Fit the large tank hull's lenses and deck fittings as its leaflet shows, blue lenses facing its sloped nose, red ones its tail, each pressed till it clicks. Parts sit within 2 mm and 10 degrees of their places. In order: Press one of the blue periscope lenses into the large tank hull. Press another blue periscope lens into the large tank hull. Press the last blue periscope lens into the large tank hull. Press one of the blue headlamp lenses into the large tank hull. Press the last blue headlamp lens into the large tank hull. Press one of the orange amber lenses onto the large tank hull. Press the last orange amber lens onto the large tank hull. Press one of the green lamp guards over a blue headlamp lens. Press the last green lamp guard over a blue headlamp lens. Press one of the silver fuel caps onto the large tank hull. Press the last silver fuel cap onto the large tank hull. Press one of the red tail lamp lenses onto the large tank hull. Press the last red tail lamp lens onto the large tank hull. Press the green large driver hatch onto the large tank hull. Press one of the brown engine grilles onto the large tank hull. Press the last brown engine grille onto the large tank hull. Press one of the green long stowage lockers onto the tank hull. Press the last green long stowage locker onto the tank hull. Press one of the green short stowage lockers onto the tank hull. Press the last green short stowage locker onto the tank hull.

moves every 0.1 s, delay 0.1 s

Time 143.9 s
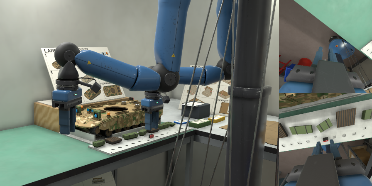C510 R517603622500600500566500575031e596536629 L450578510500600500530500595022e523536537

R500510500500501500500
R500519500
R500519500
R500515500
R500509500
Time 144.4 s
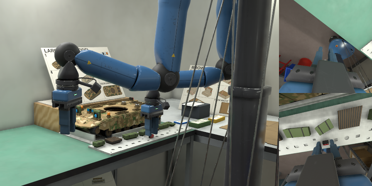C510 R517611622500600500567500574031e595536629 L450578510500600500530500595022e523536537

R500504500500500501469
hold
hold
hold
hold
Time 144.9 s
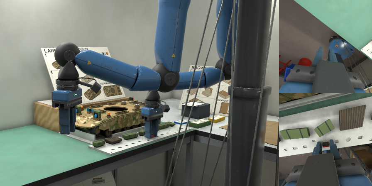C510 R517612622499600500567500574022e595536629 L450578510500600500530500595022e523536537

hold
R501498501
R501488503500499500500
R501478508500497500500
R503473521500488499500
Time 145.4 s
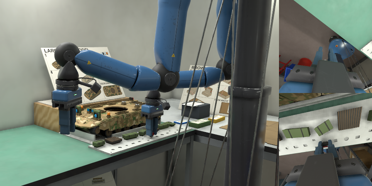C510 R517607624499600500565500576020e597536629 L450578510500600500530500595022e523536537

R504473533500478499500
R504477537500473500500
R505481537501470500500
R505484537501469500500
R504485536501469500500
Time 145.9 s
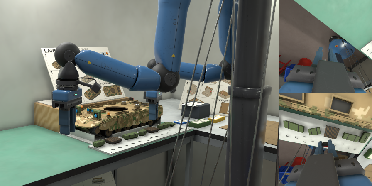C510 R520595643499600499519501598020e598536626 L450578510500600500530500595022e523536537

R504485536501468499500
R504486537501468499500
R504487538501469500500
R505487538501469500500
R505488538501468500500
